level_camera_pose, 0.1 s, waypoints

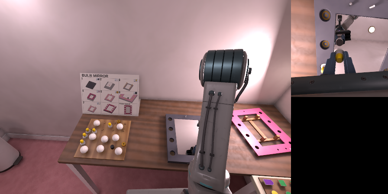R 339 690 440, 0 100 0, -99 0 -11, 17. Base. Camera 782, 0 67 75, 100 0 0
R585673360500600500401500489017 B500500500

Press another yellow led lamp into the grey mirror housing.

R596672358501600500401501490000
